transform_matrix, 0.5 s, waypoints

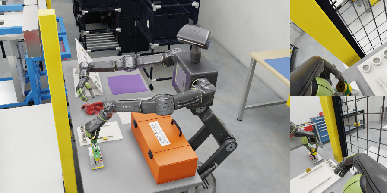R 637 -137 142, -39 64 -66, 79 60 12, 40, tips 15 19 125, 24 74 125, 7 74 125, -10 40 66, -22 39 59. L 656 184 97, 0 -1 -100, -100 -3 1, 8, tips 8 -29 125, 22 -61 126, 7 -45 69, -10 -42 62, -21 -41 56. Base. Camera 758 1541 1257, -23 -80 -55, -97 25 3
right matrix: -0.476 0.789 -0.389 0.637 0.479 0.603 0.638 -0.137 0.738 0.118 -0.665 0.142; gripper: 0.040; thumb: 0.015 0.019 0.125; index: 0.024 0.074 0.125; middle: 0.007 0.074 0.125; ring: -0.010 0.040 0.066; little: -0.022 0.039 0.059
left matrix: 0.033 -0.999 -0.005 0.656 -0.999 -0.033 -0.009 0.184 0.009 0.005 -1.000 0.097; gripper: 0.008; thumb: 0.008 -0.029 0.125; index: 0.022 -0.061 0.126; middle: 0.007 -0.045 0.069; ring: -0.010 -0.042 0.062; little: -0.021 -0.041 0.056
base: 0.000 0.000 0.000

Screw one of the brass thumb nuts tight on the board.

right matrix: -0.476 0.789 -0.389 0.637 0.479 0.603 0.638 -0.137 0.738 0.117 -0.665 0.142; middle: 0.007 0.074 0.126; ring: -0.010 0.040 0.065; little: -0.021 0.039 0.059
left matrix: 0.032 -0.999 -0.005 0.657 -0.999 -0.032 -0.009 0.184 0.009 0.005 -1.000 0.096; gripper: 0.003; thumb: -0.001 -0.032 0.124; index: 0.031 -0.059 0.125; little: -0.021 -0.041 0.055
